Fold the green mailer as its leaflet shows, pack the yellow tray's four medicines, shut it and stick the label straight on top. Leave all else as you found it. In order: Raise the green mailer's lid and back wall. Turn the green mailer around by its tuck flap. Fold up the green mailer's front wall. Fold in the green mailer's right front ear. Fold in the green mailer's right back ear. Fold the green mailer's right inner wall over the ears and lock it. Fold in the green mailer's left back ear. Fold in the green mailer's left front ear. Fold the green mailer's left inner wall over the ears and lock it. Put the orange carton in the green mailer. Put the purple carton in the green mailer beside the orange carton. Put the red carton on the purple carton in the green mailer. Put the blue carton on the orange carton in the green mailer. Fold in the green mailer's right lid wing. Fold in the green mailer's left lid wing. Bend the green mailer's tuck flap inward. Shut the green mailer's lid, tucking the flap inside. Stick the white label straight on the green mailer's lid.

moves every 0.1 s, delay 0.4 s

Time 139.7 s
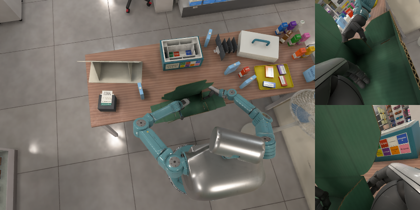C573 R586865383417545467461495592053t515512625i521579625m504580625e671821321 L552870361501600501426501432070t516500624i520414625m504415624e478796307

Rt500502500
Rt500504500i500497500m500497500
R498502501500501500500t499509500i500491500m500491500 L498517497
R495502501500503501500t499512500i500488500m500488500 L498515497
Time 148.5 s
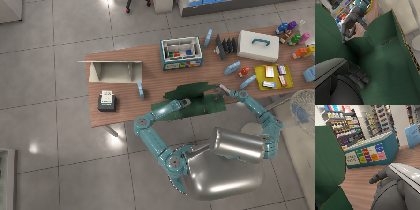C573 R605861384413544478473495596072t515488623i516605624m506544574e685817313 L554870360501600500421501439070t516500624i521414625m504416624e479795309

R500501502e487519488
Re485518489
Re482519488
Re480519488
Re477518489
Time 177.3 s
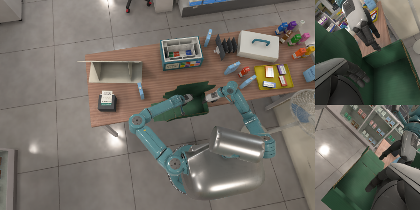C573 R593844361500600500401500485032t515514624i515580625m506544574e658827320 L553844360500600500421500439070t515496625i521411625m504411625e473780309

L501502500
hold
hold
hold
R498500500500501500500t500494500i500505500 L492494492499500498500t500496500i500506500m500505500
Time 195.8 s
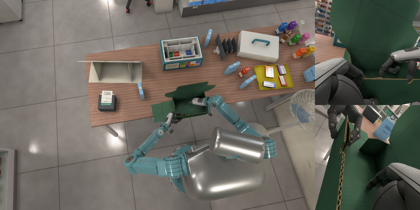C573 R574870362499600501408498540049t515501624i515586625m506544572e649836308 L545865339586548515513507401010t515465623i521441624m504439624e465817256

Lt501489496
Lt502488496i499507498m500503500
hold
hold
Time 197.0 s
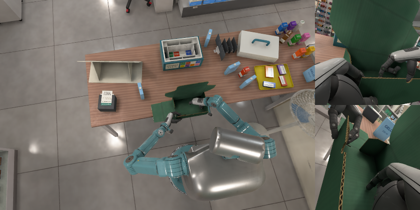C573 R574870362499600501408498540049t515501624i515586625m506544572e649836308 L545865339586548515513507401005t515463623i520443624m505444623e465817256

L491501501499494500500t500500499i500498500m501498500
L490501501499494500500t500501499i500497500m500497500
L489501500499494500500t500504500i500494501m500493501
L487500499498494500500t500511500i500487500m500487501
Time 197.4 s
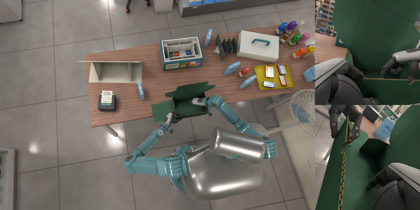C573 R574870362499600501408498540049t515501624i515586625m506544572e649836308 L544865339586548517515507401008t515466624i520442624m504443624e464816257

L484500499498495500500t500519500i500480499m500483501
L481499498t500515501i500483500m500485501
L478499496500501499500t500508501i500493501
L476497494
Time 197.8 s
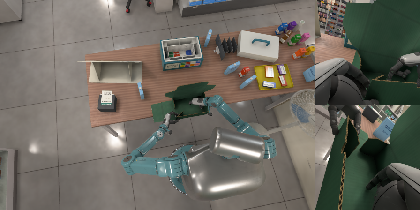C573 R574870362499600501408498540049t515501624i515586625m506544572e649836308 L539864339584549524524505403018t515470624i521436625m504438624e462814256

L475497493e514512461
L476494494500500501500i501502500e512508469
L479494496e509504477
L484496497500500500500e505501486
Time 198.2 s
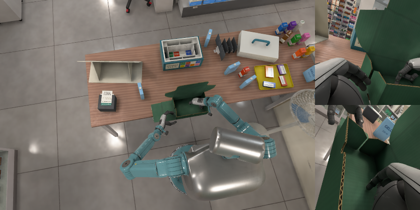C573 R574870362499600501408498540049t515501624i515586625m506544572e649836308 L531863337584548525526505404051t515486625i521419625m504421625e461812249

L492498500e502500494
Le501500499
hold
hold
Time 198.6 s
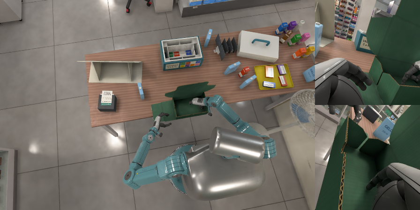C573 R574870362499600501408498540049t515501624i515586625m506544572e649836308 L522861334583549525526505404050t515486625i521421626m504421625e466816235

Li499499500
Lt500505501i498493501m500510496
Lt500515501i497483501m500523483
Lt500522499i495481499m501531465
Lt500520497i495482497m502524461
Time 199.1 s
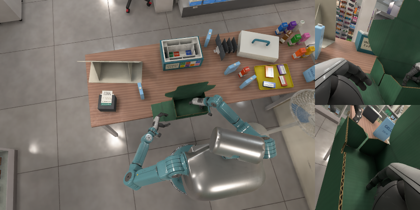C573 R574870362499600501408498540049t515501624i515586625m506544572e649836308 L521861334584549525526505404050t515486625i522421626m504421625e467815234

Li497489497m502512471
Lt500506498
Lm500502493
Lm500500495
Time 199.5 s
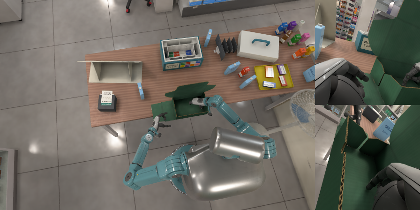C573 R574870362499600501408498540049t515501624i515586625m506544572e649836308 L521861334584549525526505404062t515503625i517403626m505450599e467815234

hold
hold
Le504504498
L500501502e513512493
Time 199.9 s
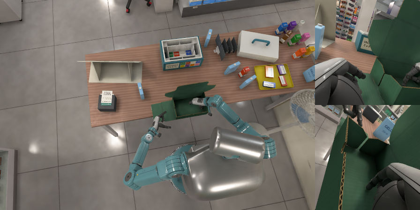C573 R574870362499600501408498540049t515501624i515586625m506544572e649836308 L521861334584549525526505404071t515512623i515394624m506457577e467815234

Le521519489
Le528523488
Le533524489
Le537524492
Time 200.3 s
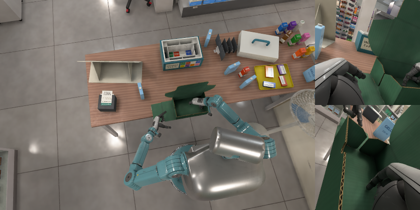C573 R574870362499600501408498540049t515501624i515586625m506544572e649836308 L521861334584549525526505403072t515512623i515394624m506456574e467816234

Le539524495
Le542524499
Le543523503
Le544520507
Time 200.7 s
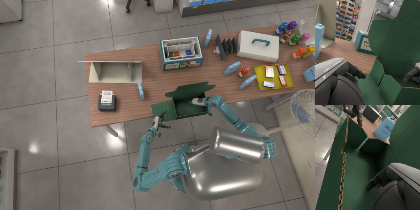C573 R574870362499600501408498540049t515501624i515586625m506544572e649836308 L521860334584549525526505404072t515512623i515394624m506456574e478825229

Le545518511
Le544515515
Le541512518
Le527507514
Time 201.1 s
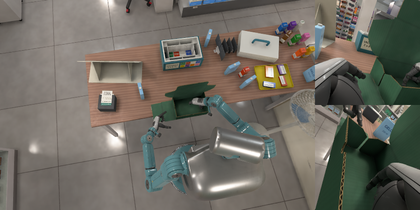C573 R574870362499600501408498540049t515501624i515586625m506544572e649836308 L521861333584549525526504404072t515512623i515394624m506456574e496835228

hold
hold
hold
hold
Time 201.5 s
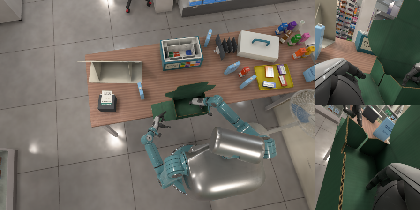C573 R574870362499600501408498540049t515501624i515586625m506544572e649836308 L521861334584548525526505404072t515512623i515394624m506456574e515841233

L491499506502503502500t500494502i500502501e483499503
L481496510504506505500t500487502i500507502e467497507
L472496509507508508500t500483501i500511501
L468497505509510509500i500512501
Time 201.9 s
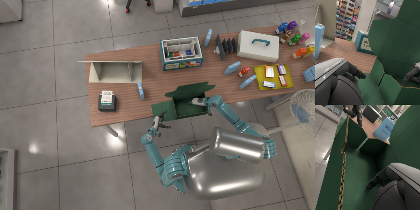C573 R574870362499600501408498540049t515501624i515586625m506544572e649836308 L521861334584549525526505404072t515512623i515394624m506456574e517842235

L469499500510511509500t500490500i500511500
L472501495511510510500t500489500i500512500
L475503492512509510500i500511500
L479504491512509509500i500511500
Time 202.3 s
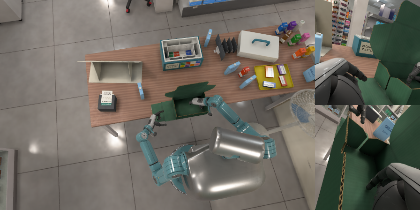C573 R574870362499600501408498540049t515501624i515586626m506544572e650836308 L512859336582554521516514402052t515498625i515404626m506456574e507841237

L482505492512509509500t500497500i500505500
L485506492512509510500t500498500i500505500
L487507492512509510500t500498500i500504500
L489508493512509509500t500497500
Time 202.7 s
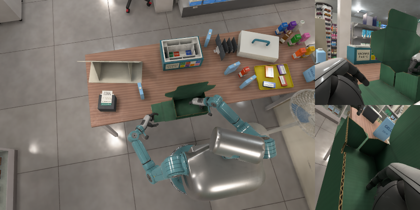C573 R574870362499600501408498540049t515501624i515586625m506544572e649836308 L500860333576562520499532405034t515486624i515418626m506456574e498839241

L492508495513508509500t500496499i500505499
L495508497513508510500t501487498i501513497m500500497
L498508499513508510500t500499500i500502500m499500500
L499508501513508509500i500495501m500500501
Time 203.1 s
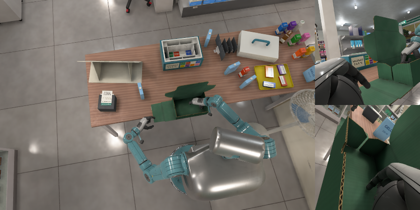C573 R574870362499600501408498540049t515501624i515586625m506544572e649836308 L494862329570568522481547414028t515484624i515425626m506456574e494838242

L502508503513507509500
L504508505513507510500
L506508507513508510500
L507508509512507509500
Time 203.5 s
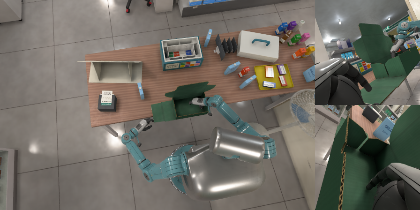C573 R574870362499600501408498540049t515501624i515586626m506544572e649836308 L492865328563572528464560428018t515477624i516432625m506456573e493837244

L507507509510506508500
L506506507508504506500
L503504504504502503500
L501502502501501501500
